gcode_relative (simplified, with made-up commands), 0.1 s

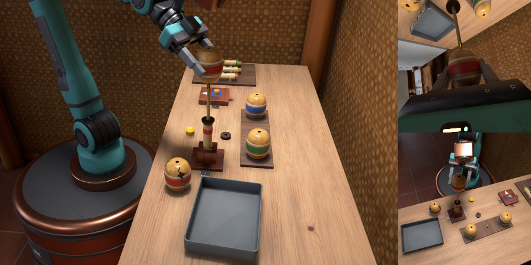R 415 -392 285, 54 -60 -59, 74 67 0, 63. Camera 280 -1140 616, 12 82 -56, 99 -15 0

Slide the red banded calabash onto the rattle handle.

G91 G1 X-0.1 Y0.0 Z-3.3 A0.0 B0.0 C0.0 S58.0
